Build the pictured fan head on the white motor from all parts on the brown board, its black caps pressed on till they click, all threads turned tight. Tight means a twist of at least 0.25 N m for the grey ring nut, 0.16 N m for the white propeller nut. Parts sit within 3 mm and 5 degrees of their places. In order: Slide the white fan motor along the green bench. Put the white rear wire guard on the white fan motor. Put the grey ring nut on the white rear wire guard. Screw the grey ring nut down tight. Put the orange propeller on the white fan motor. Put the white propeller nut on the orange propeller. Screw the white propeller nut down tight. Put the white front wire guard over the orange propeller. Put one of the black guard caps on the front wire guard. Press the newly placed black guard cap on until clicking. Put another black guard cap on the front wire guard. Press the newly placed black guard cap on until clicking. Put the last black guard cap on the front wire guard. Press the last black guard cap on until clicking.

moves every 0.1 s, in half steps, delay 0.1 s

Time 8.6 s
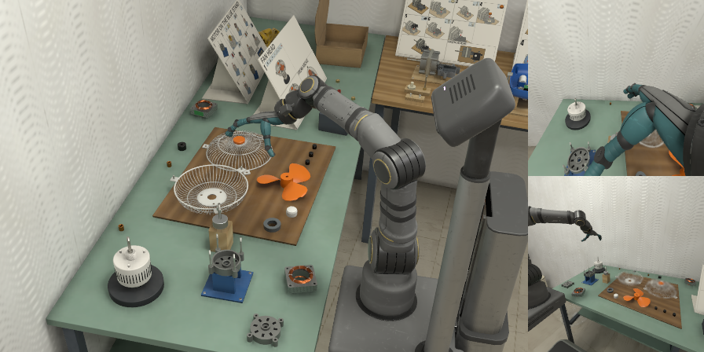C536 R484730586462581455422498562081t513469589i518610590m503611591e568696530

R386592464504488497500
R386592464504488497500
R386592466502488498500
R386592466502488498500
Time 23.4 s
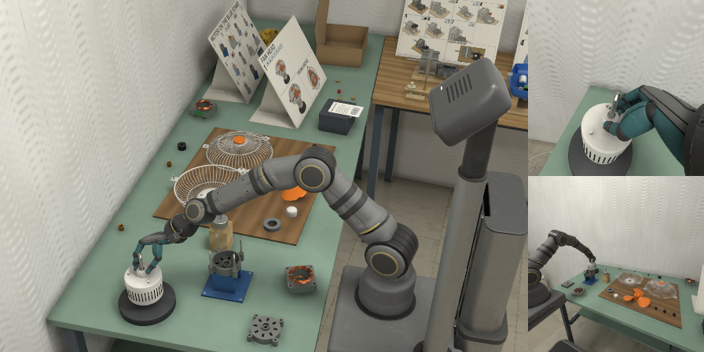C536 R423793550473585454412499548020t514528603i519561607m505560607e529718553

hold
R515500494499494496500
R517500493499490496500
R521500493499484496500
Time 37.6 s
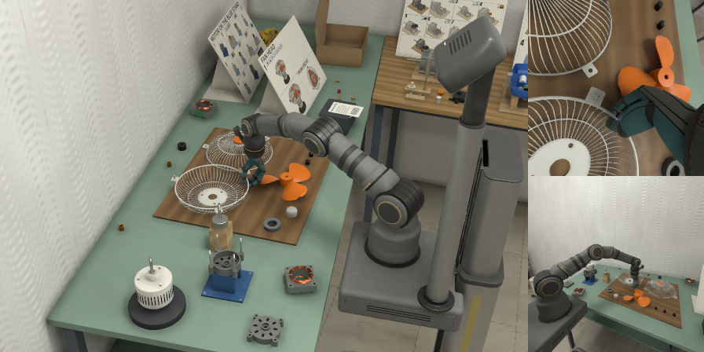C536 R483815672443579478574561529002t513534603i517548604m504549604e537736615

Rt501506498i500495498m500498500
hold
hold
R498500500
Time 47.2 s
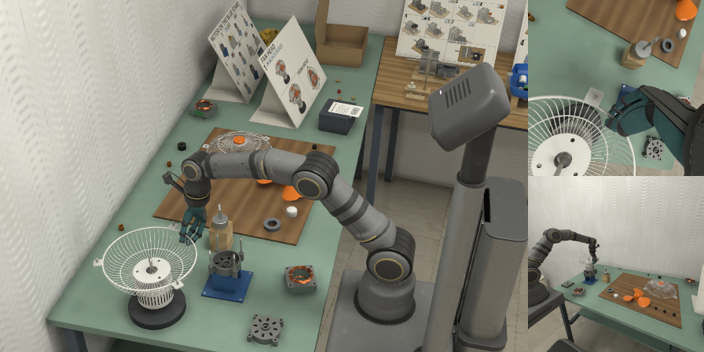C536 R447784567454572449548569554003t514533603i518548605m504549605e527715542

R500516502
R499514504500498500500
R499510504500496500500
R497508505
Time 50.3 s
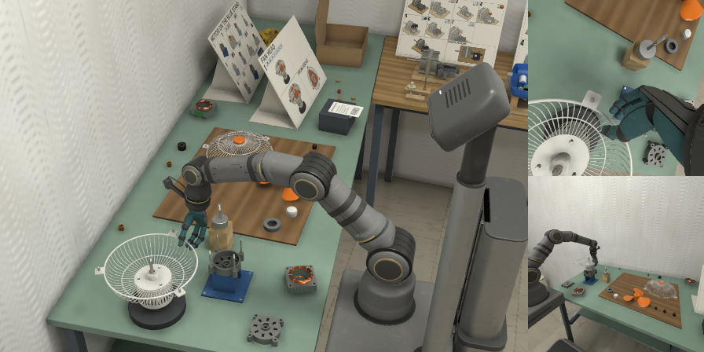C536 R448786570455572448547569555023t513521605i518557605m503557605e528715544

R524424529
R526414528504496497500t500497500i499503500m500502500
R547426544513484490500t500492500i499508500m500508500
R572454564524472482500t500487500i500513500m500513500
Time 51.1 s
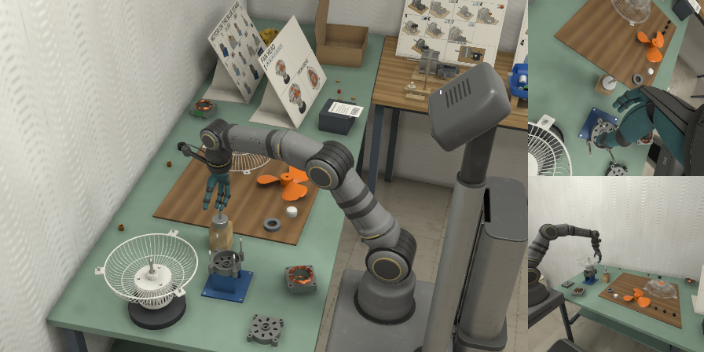C536 R469770589476586456540550577062t513502605i518576605m503577605e538707544

R604542586540458482500
R601554582540460486500
R598568579541462488500
R594576575539464492500
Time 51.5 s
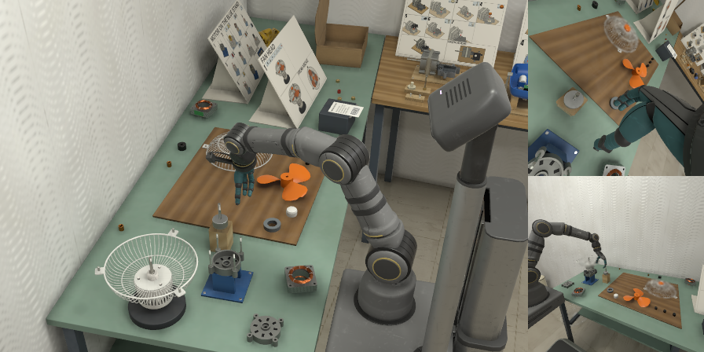C536 R488778605494596474522527594066t512500605i518578605m503579605e545703542

R587584570536466495500
R578586561532470497500
R559592546524476498500
R541592530518484499500
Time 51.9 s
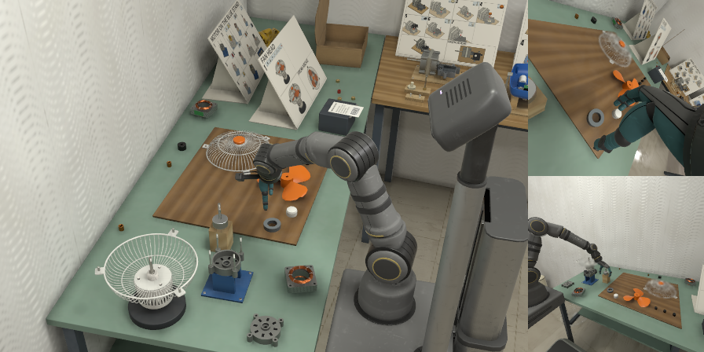C536 R503792618500600494504506600066t512500605i518578605m503579605e546703542

R523586517
R509572507
R502546502
hold
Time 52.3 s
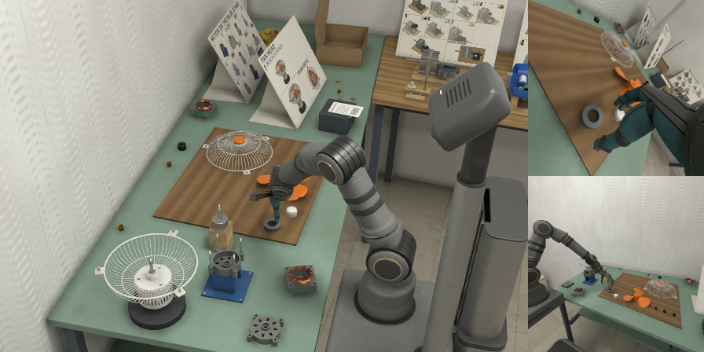C536 R507806621501600499499501600066t512500605i518578605m503579605e538707544

hold
hold
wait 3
R492516513
R485530524
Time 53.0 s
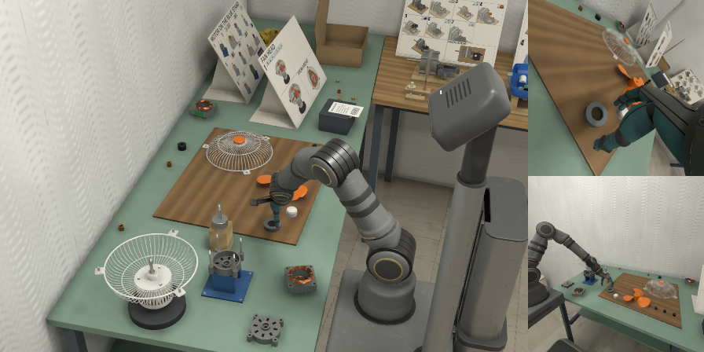C536 R507808621500600500499500600066t512500605i518578605m503579605e537708544

R482544531
R484546527t500501500i500496500m500497500
R488546518t500503500i500494500m500495500
R493542509i500494500m500495500
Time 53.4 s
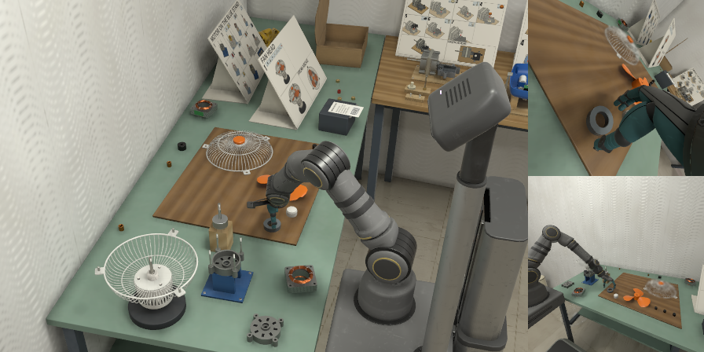C536 R504815625501600499499501600063t513501605i517576605m503577605e531714549

R498530502t500503500i500494500m500495500
Rt500503500i500494500m500495500
R500504500t500503500i500495500m500495500
Rt500503500i500495500m500495500
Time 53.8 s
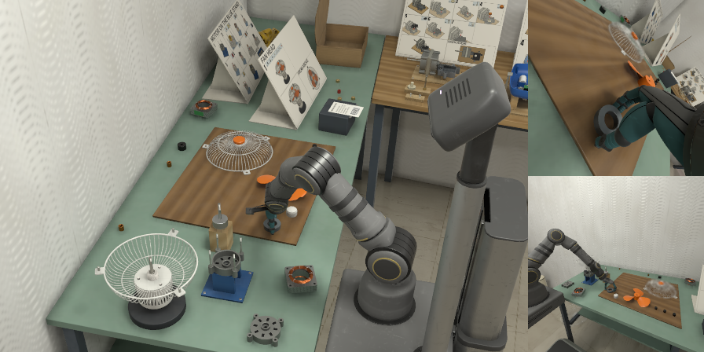C536 R504820626500600500499500600053t513504605i517569605m503571605e528717549

Rt500504500i500495500m500495500
Ri500495500m500495500
Rt500499500i501500500m500495500
R500494500t500502500i500499500m500499500
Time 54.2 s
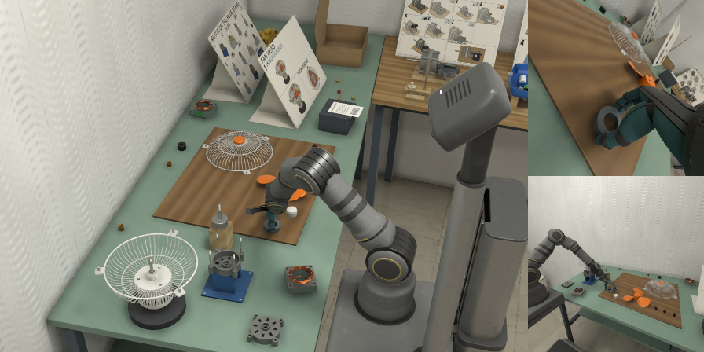C536 R504820626500600500499500600046t513506605i518564605m503565605e528717549

R500474500t500511499i500494499m500498499
R500450500t501519498i499489498m500496499
R500422500t501520498i500488498m500494499
R500404498500498500500t501520497i500486497m500492498e568446492
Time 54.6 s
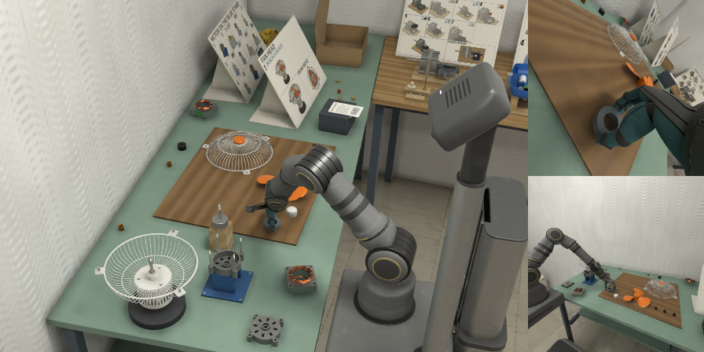C536 R504815626500600500499500600044t513508604i518564605m503565605e533712548

R493394493500492500500t501520497m500491498e575446487
R481394483500482500500e574452481
R460406461500464500500e569458476
R441418440500446500500
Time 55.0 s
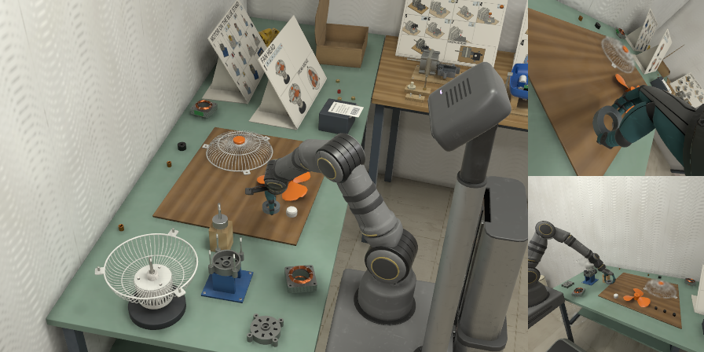C536 R502797624500600500492500600043t512508604i519563605m503564605e546704545

R426432424500432500500
R419440415500426500500
R414446412500424500500
R414450412498422500500
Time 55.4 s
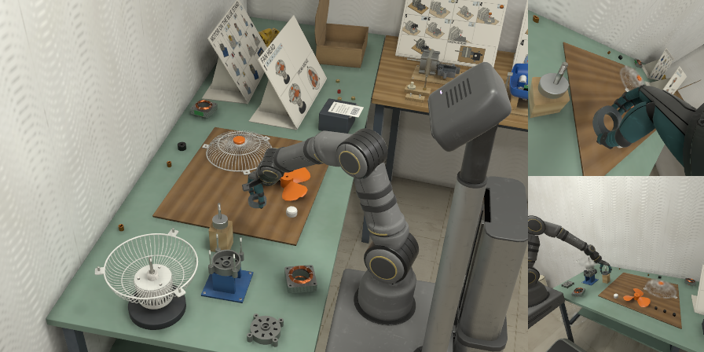C536 R490785611500600500454500589042t512508604i519563605m503564605e555699541

R414454412498422500500
R415458414498422500500
R412462412498422500500
R412468412498420500500
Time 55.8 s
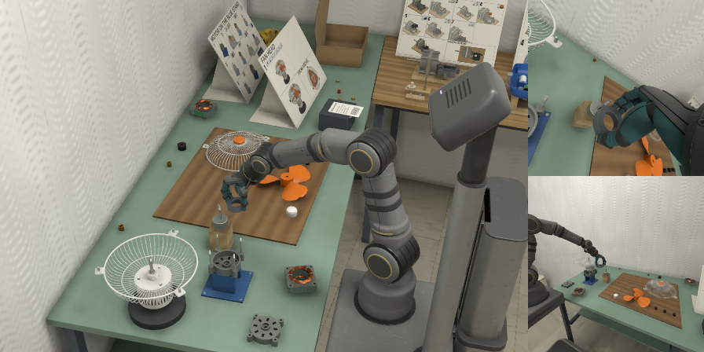C536 R475777595501600501419500559042t512508604i519563605m503564605e557699541

R412472412498420502500
R412478412498422502500
R412484412498422502500
R412488412498422500500
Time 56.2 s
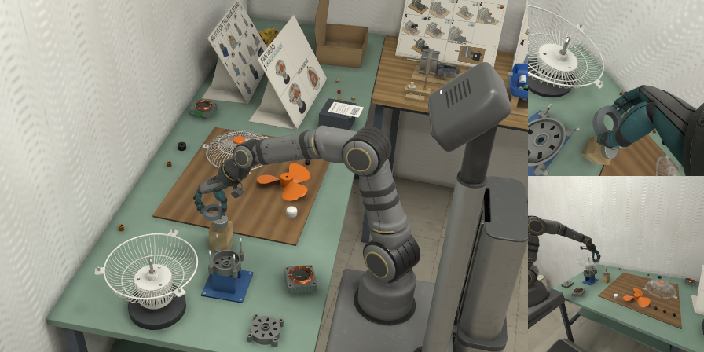C536 R460772580501600501401500516042t512508604i519563605m503564605e552701546

R412494412498422500500
R412496412498422500500
R415500414498422500500
R416500413498422500500
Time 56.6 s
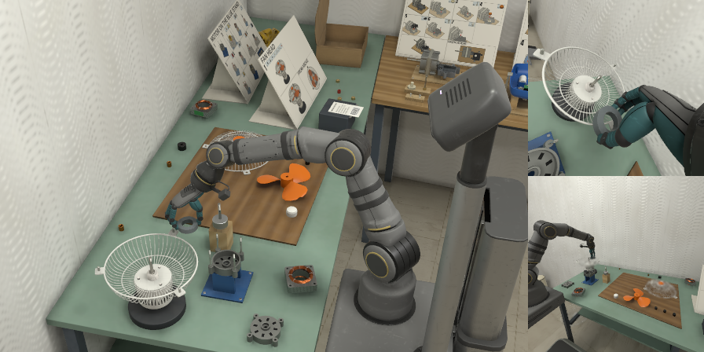C536 R445770564501600501405501469042t512508604i519563605m503564605e540710554

R419502419498426500500t502521497i498486497m501493498
R428506426498434502500
R445518445498452502500
R464526463498468502500
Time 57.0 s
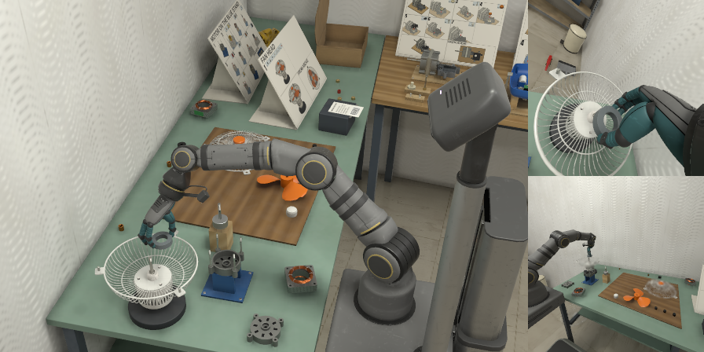C536 R432771550501600500427501431042t513508604i518563605m503564605e524726555

R483522482500484500500
hold
hold
hold
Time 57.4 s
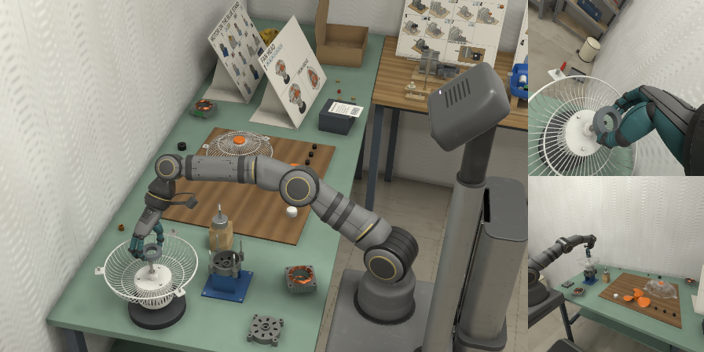C536 R429775547501600500435501424042t513508604i518563605m503564605e520731554

hold
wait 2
R494512499498500502500
R490526497
R492544497
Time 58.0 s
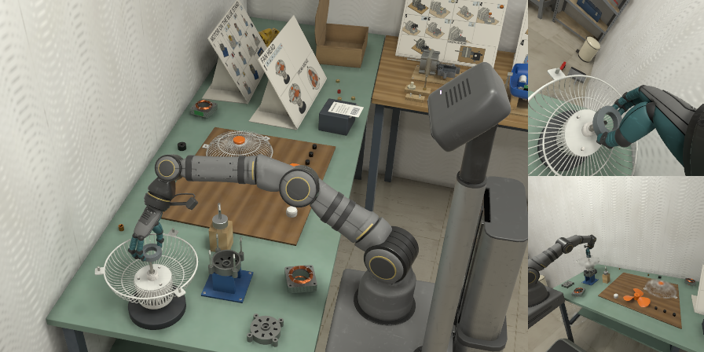C536 R428776547500600500435500424042t513508604i518563605m503564605e519731554

R496554499
R500554500
R500548500
R500530500
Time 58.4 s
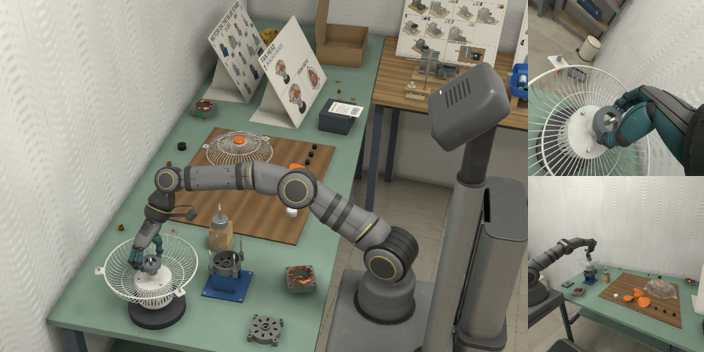C536 R427785546500600499435499424042t513508604i518563605m503564605e519733555

hold
R500502502
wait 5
R502502502
R504506501
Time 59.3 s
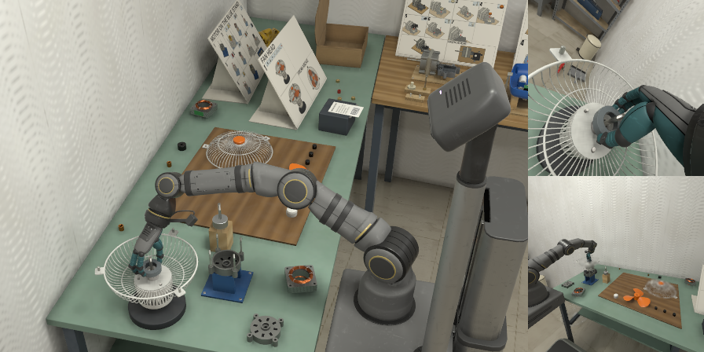C536 R427787546500600500435499424042t513508604i518563605m503564605e519734555

R502508502
R502510502
R500510502
R500510502
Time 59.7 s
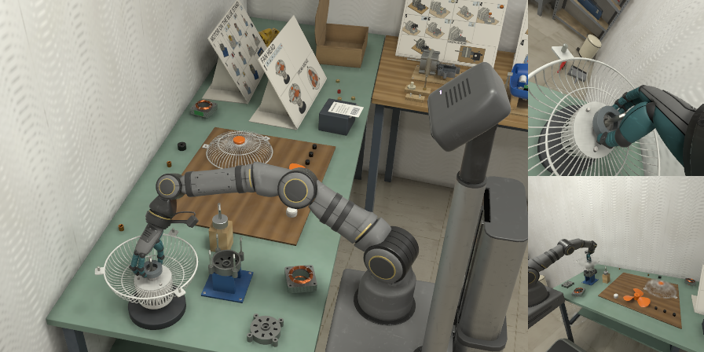C536 R427789546500600500435499424042t513508604i518563605m503564605e519734556

R500510500
R500510500502500500500
R502512500
R500508502t500521497
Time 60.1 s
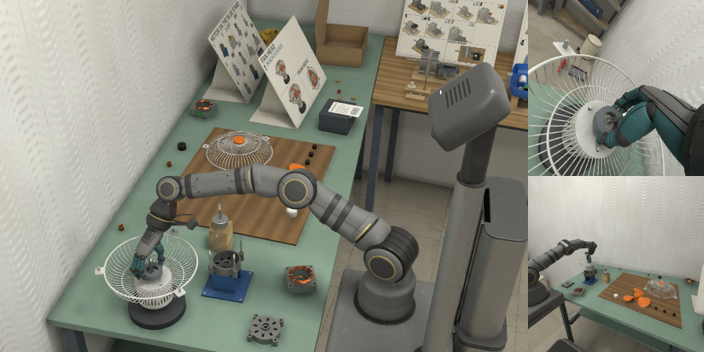C536 R427791546500600500435500424042t513508605i518563605m503564605e519734556

R500504502
hold
hold
R503498504500538500500t500516498i499489498m501495499
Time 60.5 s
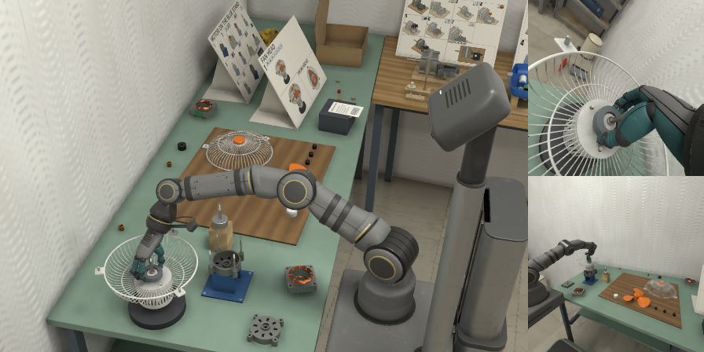C536 R427792546500600500435500424042t513508604i518563605m503564605e519734556

R505498505500578500500t500505500i500496500m500498500
R505498505500614500500t500501500i500501500m499500500
R505500503500628498500t501500500i500499500m500499500
R505502503500632500500t501500500
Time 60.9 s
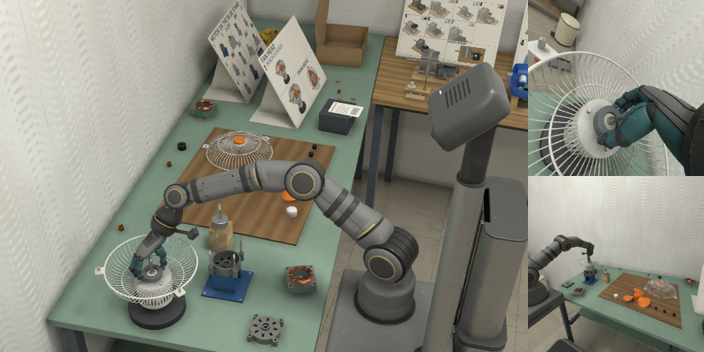C536 R428792547501600500408501461045t512508604i518566605m502566606e525720549

R505500503500634500500
R503498504502632502500t501506500
R503494504502626502500t500507499
R500492500504594501500t500502500i500498500m500499500
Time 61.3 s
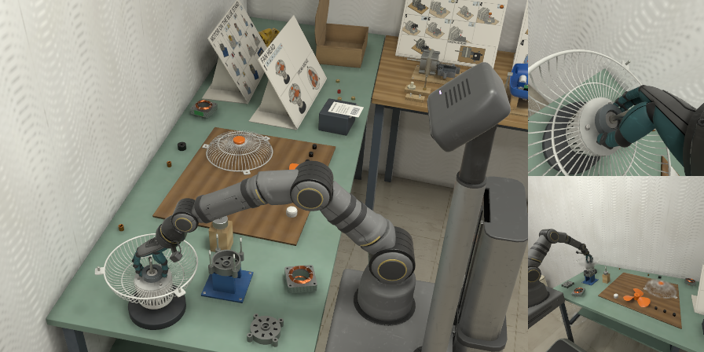C536 R428793547501600499407502538045t513509604i519567606m503566606e524717524

R500492500504552501500t499497500i500499500m500501500
R500494500502486502500t500496500i500501500m500502500
R502496502500430502500t500497500i500502500m500503500
R505496503504400512500t500497500i500503500m500503500
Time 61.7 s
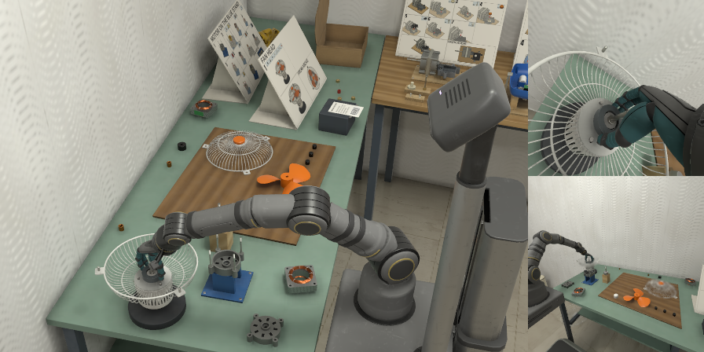C536 R428792547500600500418501558049t512507604i519568606m503568606e524717522

R504494501505396523500t500496500i500504500m500504500
R504492499504400530500t500498500
R504492499502402528500e536518664
R501488504498402525500t500501500e528548660
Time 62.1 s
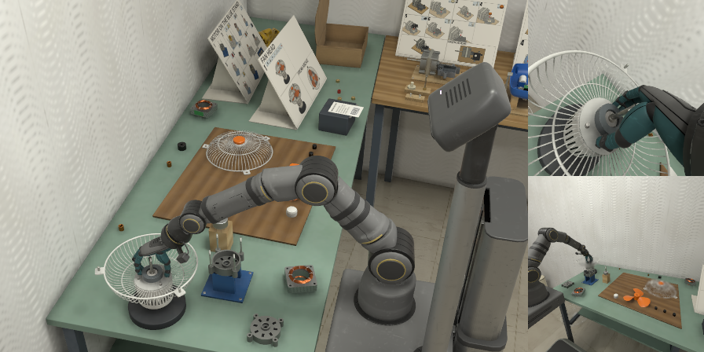C536 R429792547490599500401490500056t512504604i519572606m503572606e530714546

R499486504491394522500t501501500i499501500m500502500e511582644
R497484507487384522500
R503488490486406518500
R509494464490444512500m501500499
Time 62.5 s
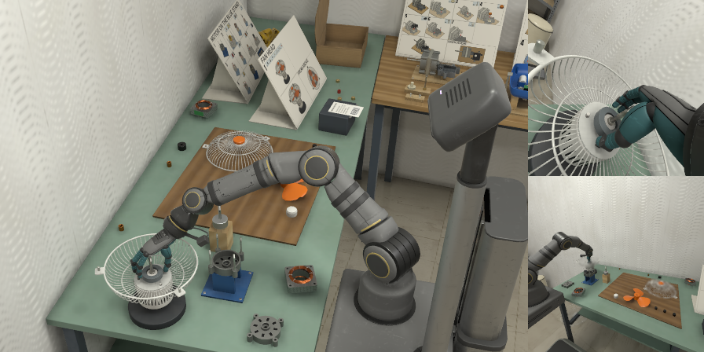C536 R428790546481597487422477442056t512504604i518573606m503574606e530729567

R501498439
R486500431t500501500
R460498445
R440500466t499506500
